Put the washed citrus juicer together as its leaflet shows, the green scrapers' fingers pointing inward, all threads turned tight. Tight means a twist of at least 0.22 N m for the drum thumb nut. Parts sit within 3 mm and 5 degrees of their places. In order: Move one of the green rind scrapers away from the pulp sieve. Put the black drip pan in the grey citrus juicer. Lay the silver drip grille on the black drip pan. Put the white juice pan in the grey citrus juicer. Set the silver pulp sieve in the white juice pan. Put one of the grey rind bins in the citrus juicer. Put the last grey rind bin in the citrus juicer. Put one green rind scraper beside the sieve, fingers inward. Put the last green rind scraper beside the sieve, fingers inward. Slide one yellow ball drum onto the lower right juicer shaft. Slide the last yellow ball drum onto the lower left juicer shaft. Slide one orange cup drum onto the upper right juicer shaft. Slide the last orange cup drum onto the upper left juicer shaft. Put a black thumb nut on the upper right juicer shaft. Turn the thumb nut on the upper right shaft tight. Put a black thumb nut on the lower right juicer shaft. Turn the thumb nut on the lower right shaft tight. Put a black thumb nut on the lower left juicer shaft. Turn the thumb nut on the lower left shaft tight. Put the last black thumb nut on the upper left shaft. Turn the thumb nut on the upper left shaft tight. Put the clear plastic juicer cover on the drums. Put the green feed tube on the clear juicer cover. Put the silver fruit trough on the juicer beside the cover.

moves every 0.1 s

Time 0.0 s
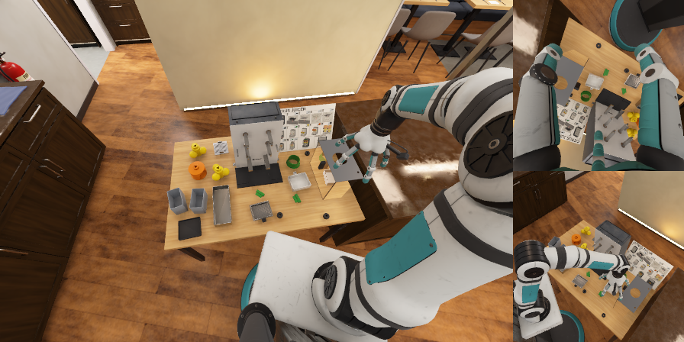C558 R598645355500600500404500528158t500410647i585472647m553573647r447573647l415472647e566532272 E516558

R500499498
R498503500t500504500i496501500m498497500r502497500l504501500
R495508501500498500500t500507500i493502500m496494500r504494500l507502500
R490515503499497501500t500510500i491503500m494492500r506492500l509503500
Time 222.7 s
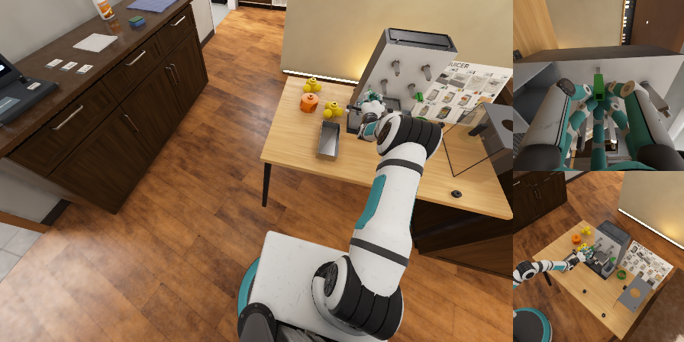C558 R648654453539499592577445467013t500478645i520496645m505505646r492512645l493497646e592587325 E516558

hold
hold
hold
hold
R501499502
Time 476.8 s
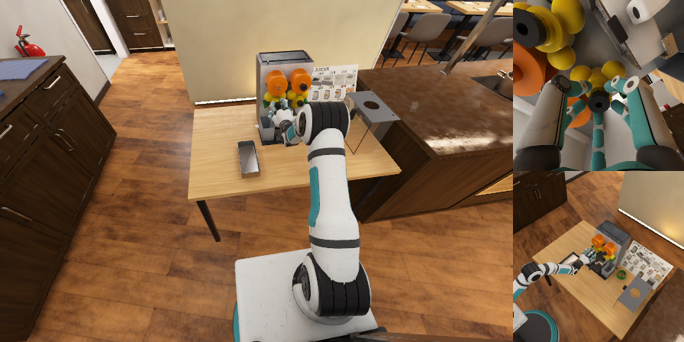C551 R534648477484500599401504484043t500470646i528491646m517524647r483524646l472491646e545574345 E491552

R501499499508501450500
R501499499508501450500
R500499499508500450500
R501498500508500450500
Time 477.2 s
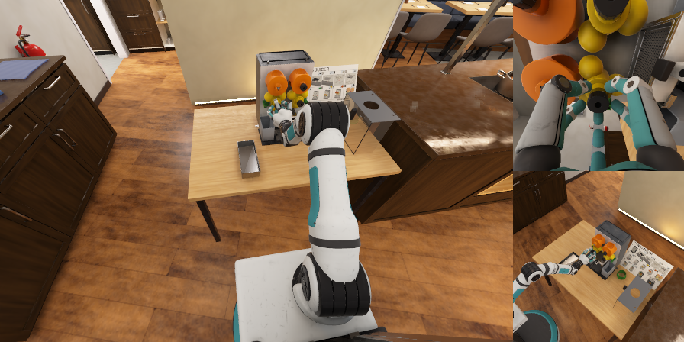C551 R534648477485500599426567489043t500470646i528491646m517524647r483524646l472491646e545574345 E491552

R501499500508500450500
R500499499508500450500
R500499499506500462500
R501499499503500482500
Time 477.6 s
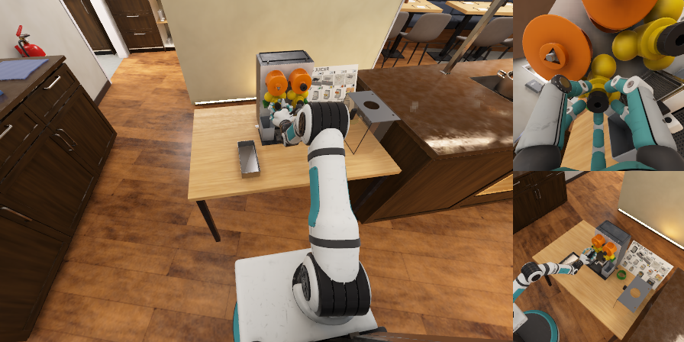C551 R534648477485500599487599498043t500470646i528491646m517524647r483524646l472491646e545574345 E491552

R501499499
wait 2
Rt500502500i497501500m498497500r502498500l503501500
Rt500504500i496502500m497496500r503496500l504501500
Ri496502500m497496500l504501500
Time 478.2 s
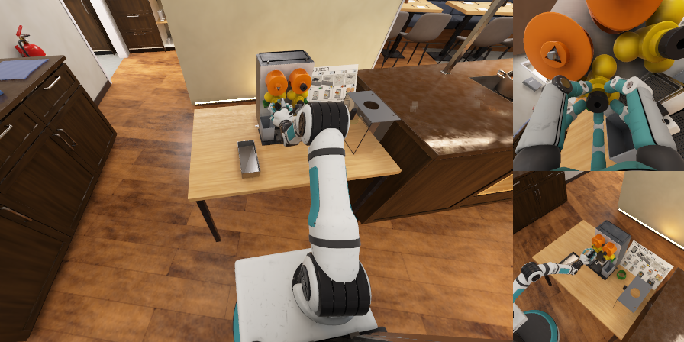C551 R534648477485500599491600499039t500472646i526491647m516522647r484522646l473492646e545574345 E491552

Rt500504500i495502500m497496500r503496500l504501500
Rt500504500m498497500r502497500l504501500
Rt500499500i499500499m499499499r501499499l501500499
Rt500504498i493502496m496494496r505493496l508502496
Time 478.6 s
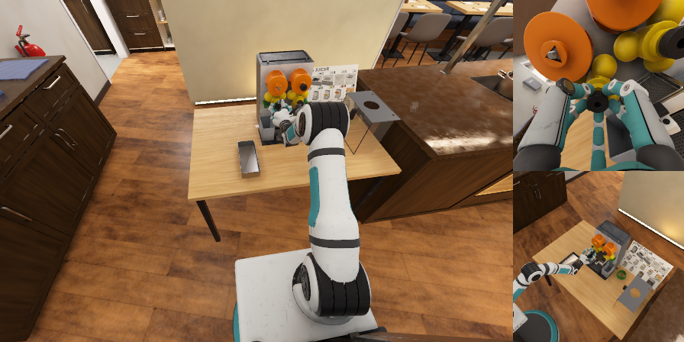C551 R534648477485500599491600499032t500475646i522493646m514519646r486520647l476492646e545574345 E491552

Rt500508496i488504493m492489493r508488493l513504493
R501498499498500512500
R501498498495500532500t500511494i484505491m489485490r511485490l518506490
R501498498493500546500t500513493i481506489m488484488r512482487l521506488
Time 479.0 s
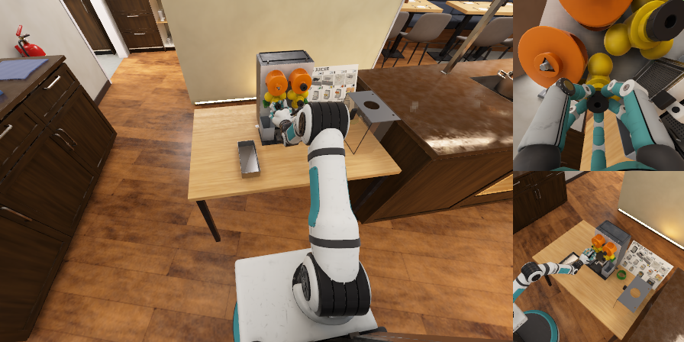C551 R534648477485500599460591494028t500478645i520493645m513517645r487518646l478493645e545574345 E491552

R501498498492500550500t500514493i479507488m486482487r514480486l523507487
R502498498492500551500t500515491i477508485m484480484r515478484l525507485
R502498498492500551500t500516491
R502498498492500551500t500515491i477509485l525506485
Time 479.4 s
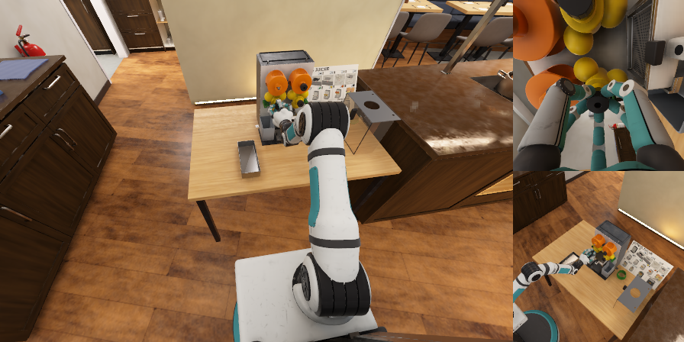C551 R534648477484500599408536485027t500478645i520493645m513517645r488518645l478494645e545574345 E491552

R502498498492501551500
R502498498493501551500
R502498498493500551500
R503498498492500551500
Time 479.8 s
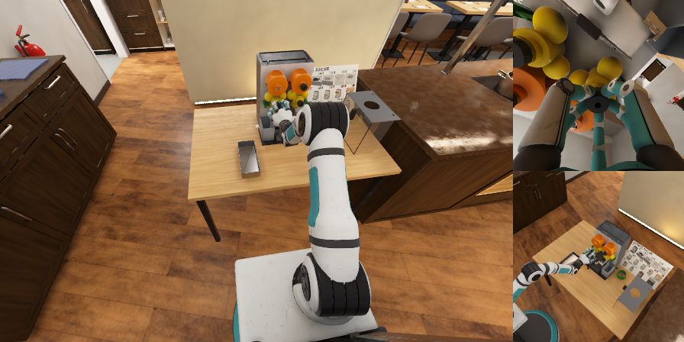C551 R533648477485500599406468485027t500478644i520493645m513517645r488518645l478494645e545574345 E491552

R503498498492500551500t500516491i476509484m483479483r515477483l526506484
R503498498492500551500
R503498498492500551500
R503499498492500550500
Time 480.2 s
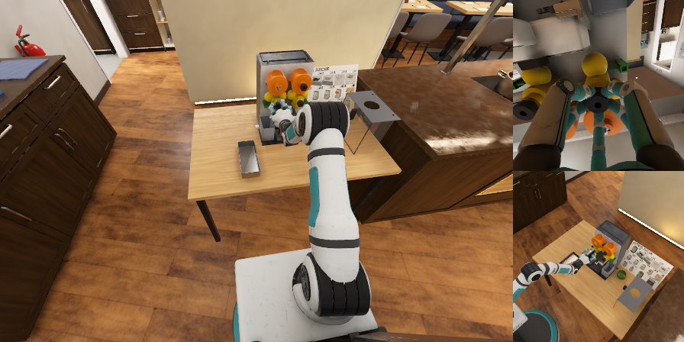C551 R533648477484500599465407494027t500478645i520493645m513517645r488518645l479494645e545574345 E491552

R503499498492500550500
R503499498492501551500
R503499498492501551500
R503499498492500551500
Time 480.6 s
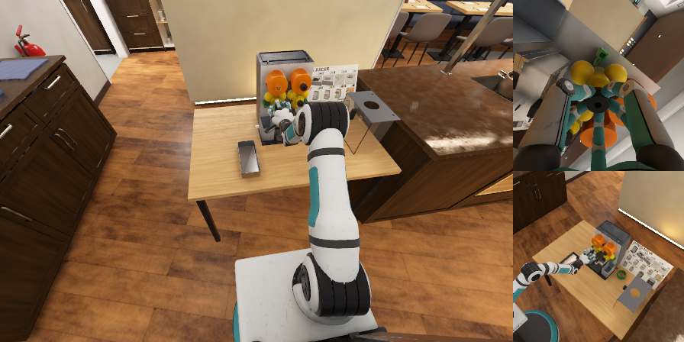C551 R533648477485500599531405505027t500478645i520493645m512517645r488518645l478493645e545574345 E491552

R503500498492500551500
R503500498492500551500t500516491i477510484m484480484l525506484
R503500498492500551500
R502500498492500551500
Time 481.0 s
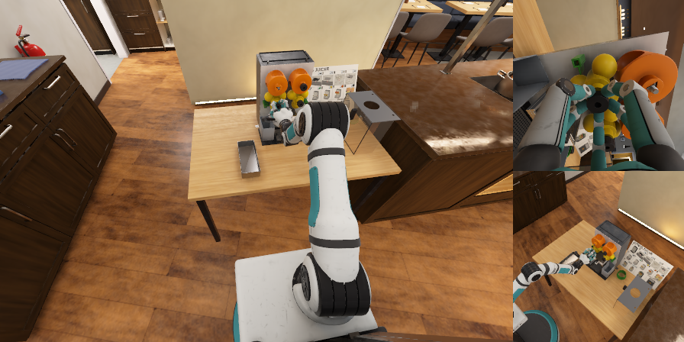C551 R533648478484500599592464515027t500478645i520493645m512517645r488517645l478493645e545574345 E491552

R502500498492501551500
R502500498492501551500
R502500498492500551500
R502500498492500550500
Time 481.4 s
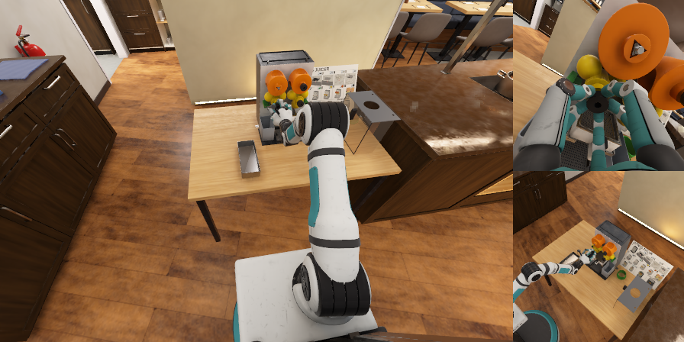C551 R534648478485500599590541514027t500478645i520493645m512517645r488517645l478493645e545574345 E491552

R502500498492500550500
R502499498492500551500
R501499498492500551500
R501499498494501539500
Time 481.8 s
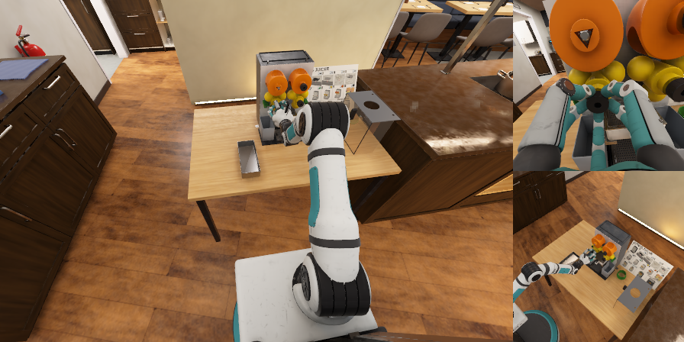C551 R534648478484500599538592506027t500478645i520494644m512517645r487517645l478493645e545574345 E491552

R501499498498501519500
R501499498500500505500
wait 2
Rt500508496i488506493m491489493r508488493l514503493
Rt500499500i499500500m500499500r500499500l501500500
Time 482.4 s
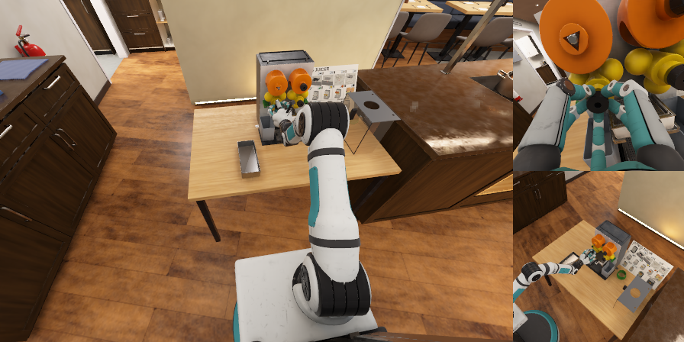C551 R534648478485500599529596505027t500478645i520494644m512517645r487517645l478493645e545574345 E491552

Ri501500500m500501500r500501500l499500500
Rm500501500
Rt500500499i500500499m500500499r500500499l500500499
Rt500499499i501500499m500500499r500500499l500500499
Rt500497499i502499499m502502499r499502499l498499499
Rt500497500i503499500
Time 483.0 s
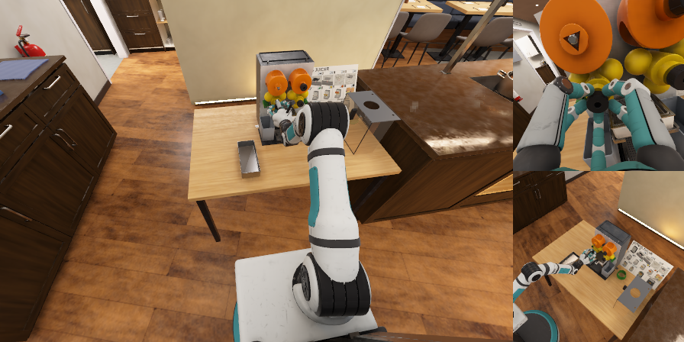C551 R534648478485500599529596505032t500475644i522493645m514519645r486520646l476493645e545574345 E491552

Rt500499500i502500500r499501500
Rt500499501i503499501m502503501r498502501l499499501
R501499499502500489500t500498501i503499501r498503501l498499501
R501499499505500468500t500497502i504499502m502503502r498503501l498499502
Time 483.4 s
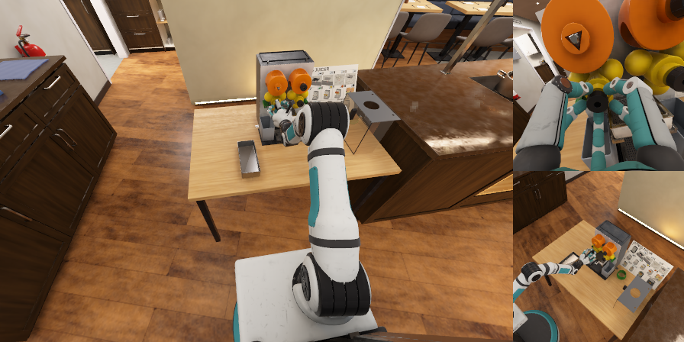C551 R534648478485500599532595505037t500473645i525492645m516522645r484522646l474491645e545574345 E491552

R501499499507500454500
R501498499508500450500i502499501
R501498499508500450500
R500499499508500450500
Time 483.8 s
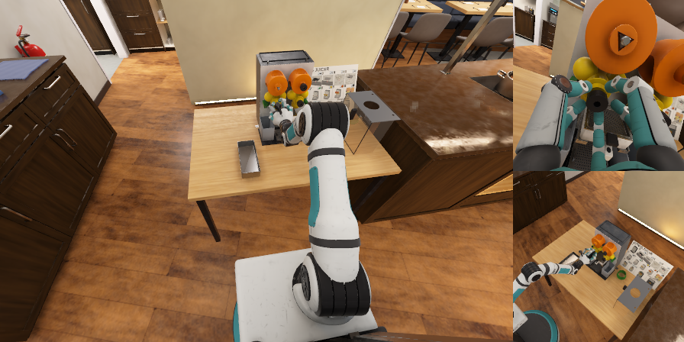C551 R534648477485500599584552513043t500470646i528491646m517524647r483524646l472491647e545574345 E491552

R500499499508500450500
R500499499508500450500
R501499499508500450500
R501499499507500450500
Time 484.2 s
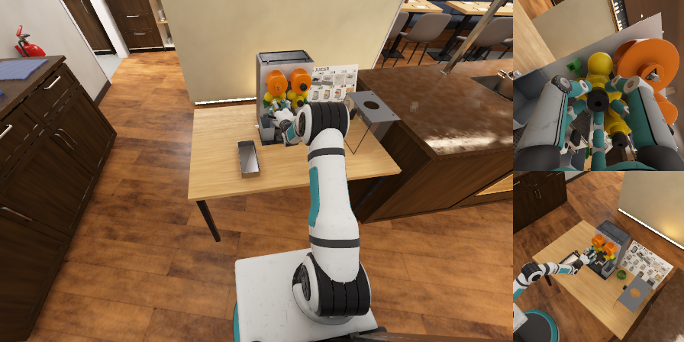C551 R534648477484500599596477515043t500470646i528491646m517524647r483524646l472491647e545574345 E491552

R501499499508501450500
R500498499508500450500
R500499499507500450500
R501498499508500450500
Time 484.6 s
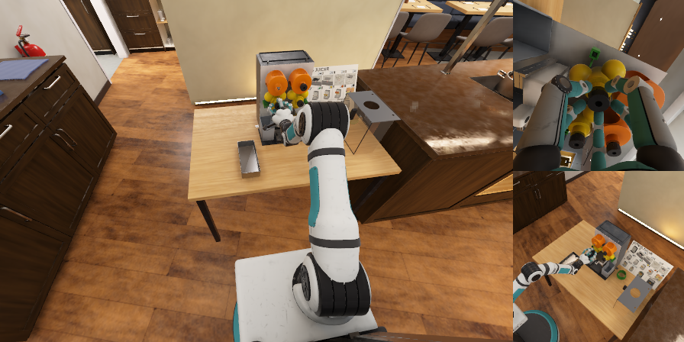C551 R534648477485500599552415508043t500470646i528491646m517524647r483524646l472491647e545574345 E491552

R501499499508500450500
R501499500508500450500
R500499499508500450500
R501499499508500450500
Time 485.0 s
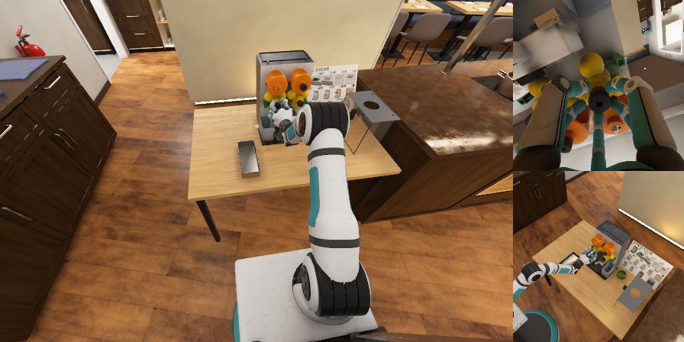C551 R534648478484500599468405495043t500470646i528491646m517524647r483524646l472491647e545574345 E491552

R501499499508500450500
R501499499508501450500
R500499499508501450500
R500499499508500450500
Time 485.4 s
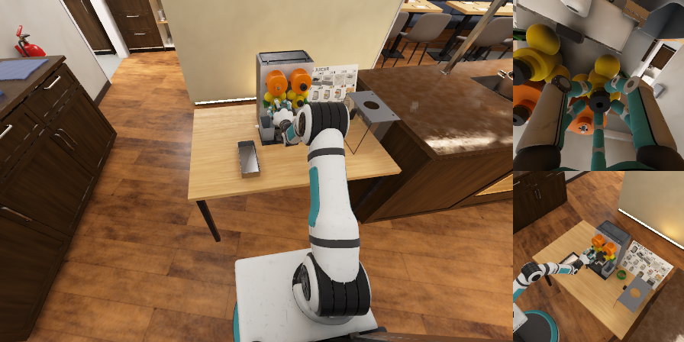C551 R534648477485500599411456486043t500470646i528491646m517524647r483524646l472491647e545574345 E491552

R501499499508500450500
R501499499508500450500
R500499499508500450500
R500498499508500450500
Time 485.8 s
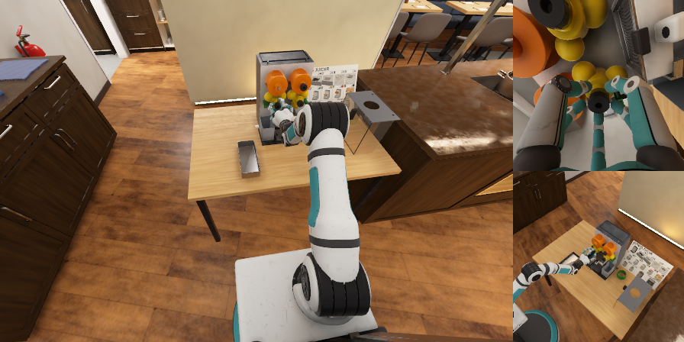C551 R534648477484500599407533485043t500470646i528491646m517524647r483524646l472491647e545574345 E491552

R500498499508501450500
R501499499508501450500
R501499499507500450500
R501499499507500450500
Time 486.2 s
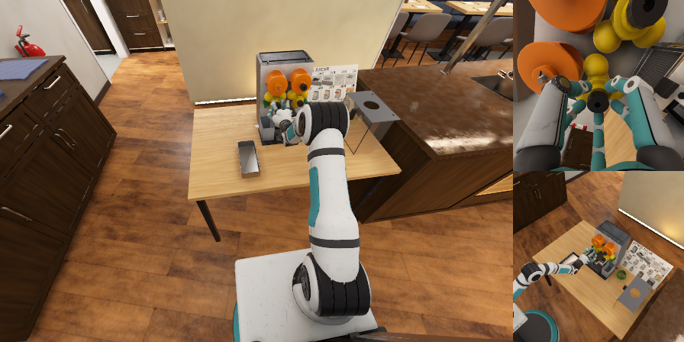C551 R534648477485500599448585492043t500470646i528491646m517524647r483524646l472491647e545574345 E491552

R501499499506500462500
R500499499503500482500
hold
hold
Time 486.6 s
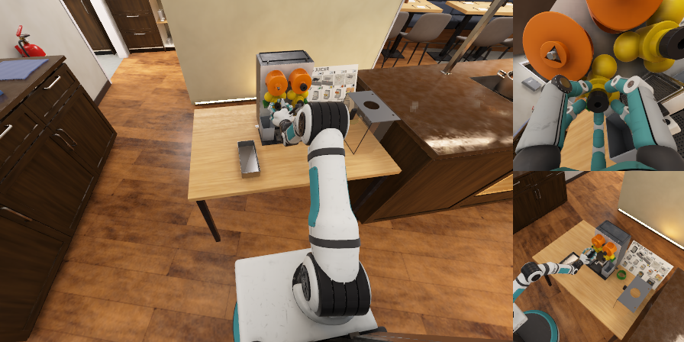C551 R534648477485500599491600498043t500470646i528491646m517524647r483524646l472491647e545574345 E491552

hold
Rt500503500i497501500m498497500r501498500l504501500
Rt500505500i496502500m497496500r502496500l505502500
Rm497496500l505502500
Rt500505500i496502500m497496500r502496500l505502500
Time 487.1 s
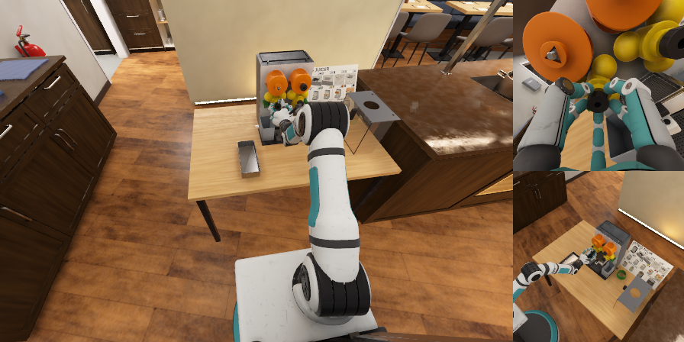C551 R534648477485500599490600498035t500475646i525492646m515520647r485521646l476492647e545574345 E491552

Rt500502500i498500500m499499500r501499500l501500500
Rt500505498i493502497m495494496r504494497l508503496
Rt500508495i487504493m492489492r508489493l515505492
Rm492489493
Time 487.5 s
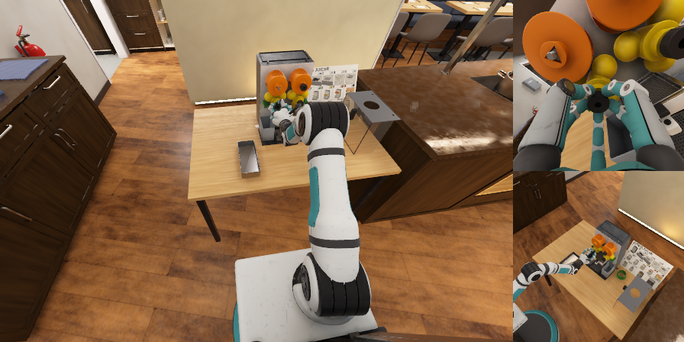C551 R534648478485500599490600498029t500478645i520493645m513518645r486518645l478493646e545574345 E491552

R501499499499500512500t500508496m492489494r508490494
R501499499496500532500t500512494i485505492m489486491r511486491l519506489
R502499499493500546500r510486491
R502499499492500550500
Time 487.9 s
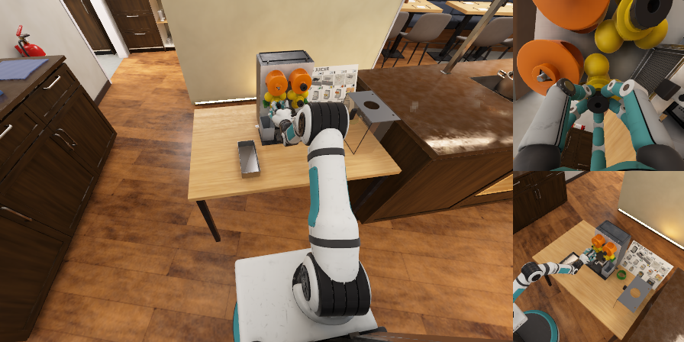C551 R534648478485500599442581491028t500478645i520493644m513517645r487518645l478494646e545574345 E491552

R501499498492500550500t500513494i484506491m487485489r511484490l521505488
R501499498492500550500t500514492i482507489m485483487r512482488l523506486
R501498499492500551500t500515492i481507488m485482486r512481487l524506485
R502498498493500551500t500514492m485483487r512482488l524506486
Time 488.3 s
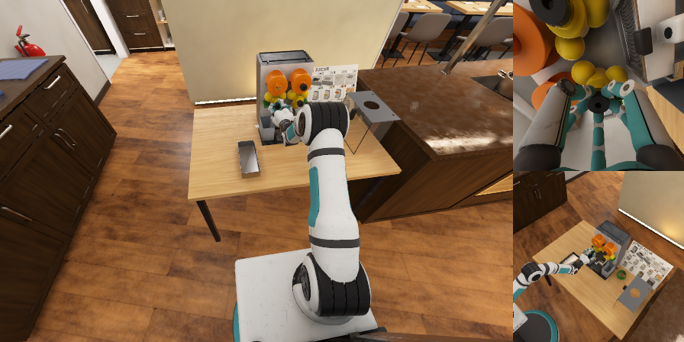C551 R533648478485500599402516485028t500479645i520493644m513517645r487518645l479494646e545574345 E491552

R502498498493500550500i482507489l523505487
R502498498492500550500
R502498498492500550500
R502498498492500550500
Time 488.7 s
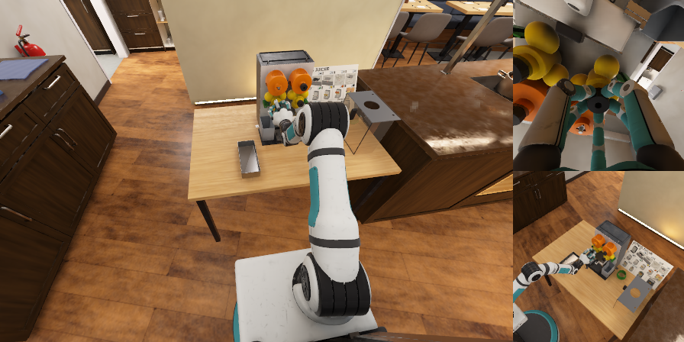C551 R533648478484500599419442487028t500479645i520494644m513517645r487518645l479494646e545574345 E491552

R502498498493500551500
R502498499493500551500
R502498499492500550500
R502498498492500550500m484484487r511482488l523505487
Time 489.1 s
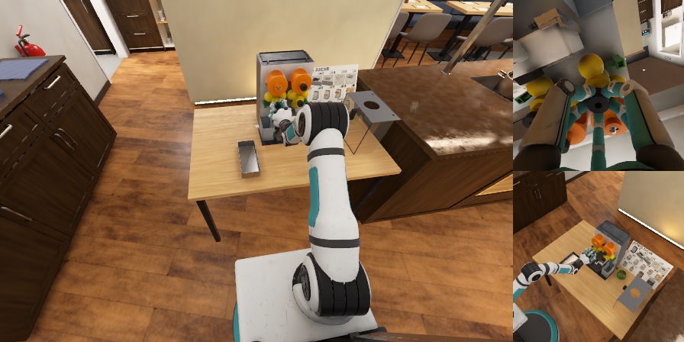C551 R533648478484500599474403496028t500479645i520494644m513517645r487518645l479494646e545574345 E491552

R503498498492500551500
R503498499492500551500
R503499499492500550500
R503499498492501550500
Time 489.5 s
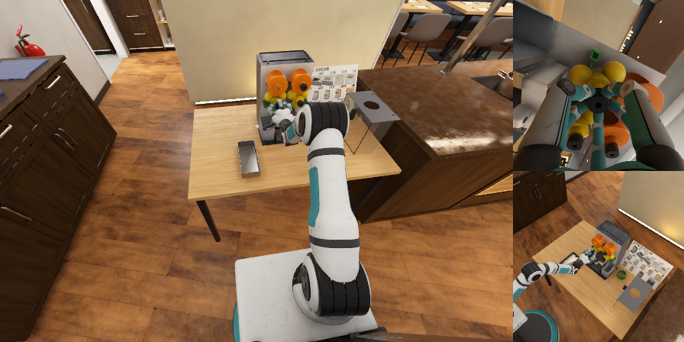C551 R533648478484500599549413508028t500478645i520493644m513517645r487518645l479493646e545574345 E491552

R503499499492501550500
R503499499493500550500
R503499498493500551500
R503500498492500551500
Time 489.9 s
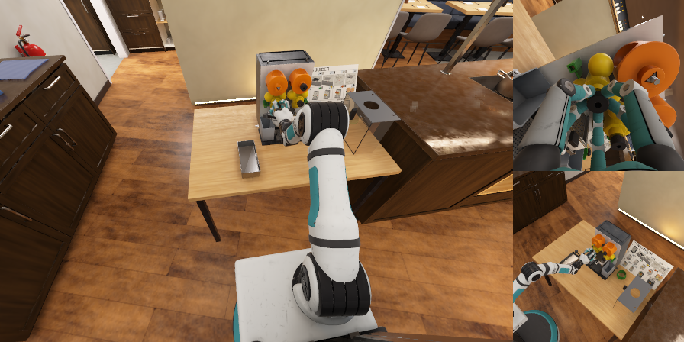C551 R533648478485500599597484515028t500478645i520493644m513517645r486518645l479493646e545574345 E491552

R503500499492500550500
R502500499492500550500
R502500498492500551500
R502500498492500550500
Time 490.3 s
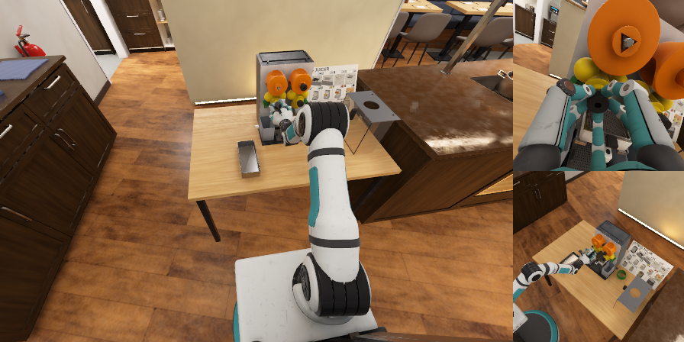C551 R533648478484500599580558513027t500478645i520493644m512517645r486517645l479493646e545574345 E491552

R502500498492501550500
R502500498492501551500
R502499498494500539500m485485488r513483488l524506486
R502499498497500518500
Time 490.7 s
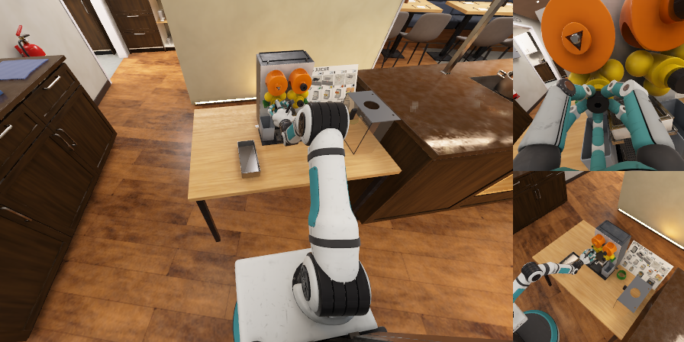C551 R534648478484500599530595505028t500478645i519494644m512517645r486518645l479493646e545574345 E491552

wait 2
Rt500511494i486505492m488488491r510487491l519505490
Rt500504498i495502497m496496497r504495497l507502497
Rt500499500i501500500m500501500r500501500l499500500
hold
Rt500499500m500501500r500500499
Ri501500500r500500499l500500499
Rt500497500i503499500m502502500r499502500l498499500
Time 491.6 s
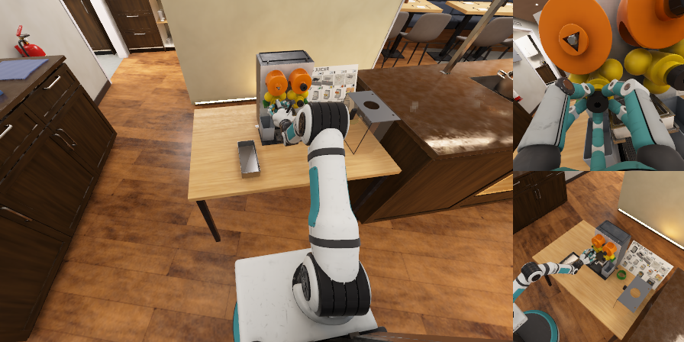C551 R534648478485500599529596504032t500476646i521493645m513519646r484519645l476492647e545574345 E491552

Rr499502500l498499500
Rr499502500l498499500
Rm501502500
R500499500501500497500t500498500i503499501m502503500r499502501l498499500
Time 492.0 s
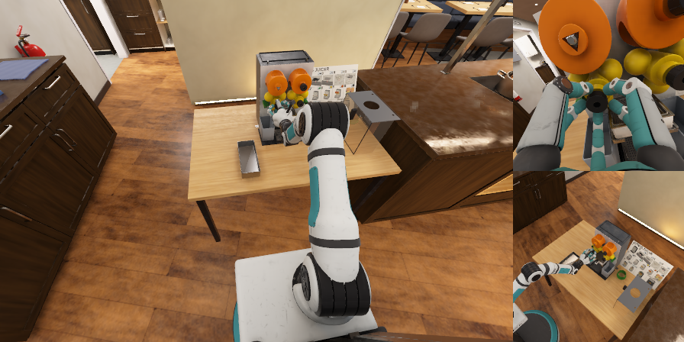C551 R534648478485500599530595504037t500473646i524492645m515521646r483522645l474491646e545574345 E491552

R500499500504500479500t500498501i503499501m502503501
R500499499506500459500t500498501i504499501m502502501r499502501
R500499499507500451500t500498501i503499501l499500500
R501499499508500450500
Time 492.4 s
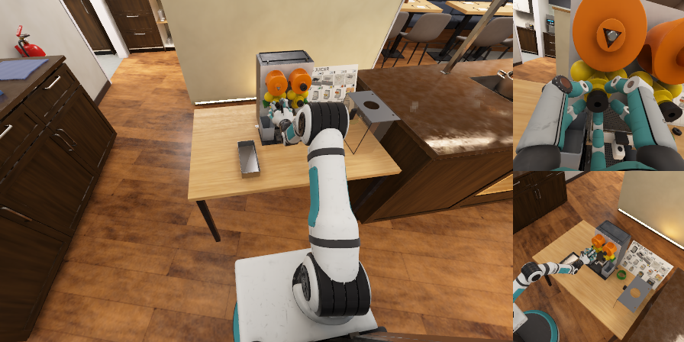C551 R534648478485500599579560512042t500471647i528491646m517523646r482523646l472491647e545574345 E491552

R501499499508500450500m501501500
R501499499508500450500
R500498499508500450500
R501499499508500450500
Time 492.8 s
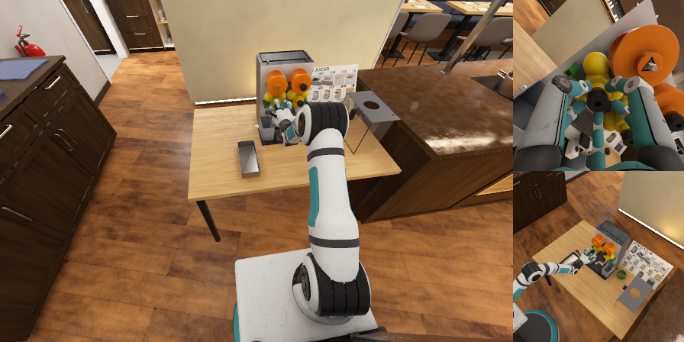C551 R534648478485500599598486515043t500470647i528491646m518524646r482523646l472491647e545575345 E491552

R501499499508500450500
R501499499507500450500
R500498499507500450500
R500498499508500450500
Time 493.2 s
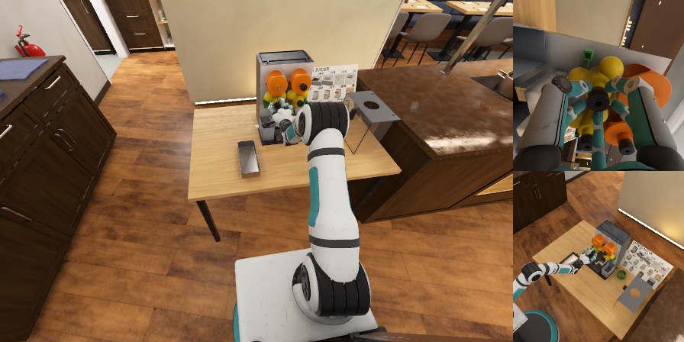C551 R534648478485500599567427510044t500470647i528491646m518524646r482523646l472491647e545574345 E491552

R501499499508500450500
R501499499508500450500
R501499499508500449500
R500499499508500449500
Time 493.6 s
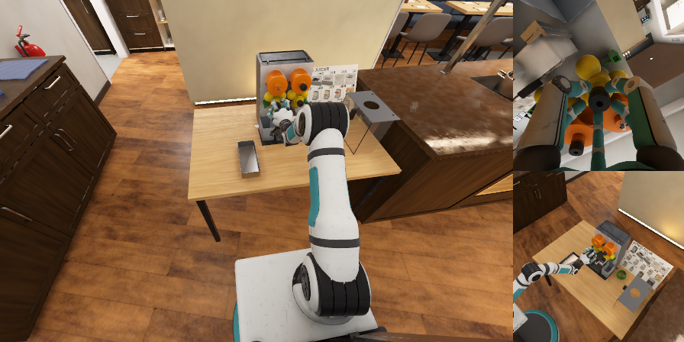C551 R534648478485500599486401498044t500470647i528491646m518524646r482523646l472491647e545575345 E491552

R500499499508500450500
R500499499508500450500
R501499499508501450500
R501499499508501450500
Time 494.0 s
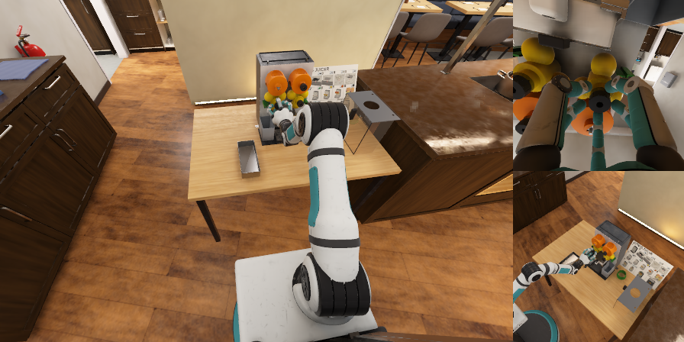C551 R534648478485500599427432488044t500470647i528491646m518524646r482523646l472491647e545575345 E491552

R500499499507500450500
R501499499507500450500
R501499499508500450500
R501499499508500450500
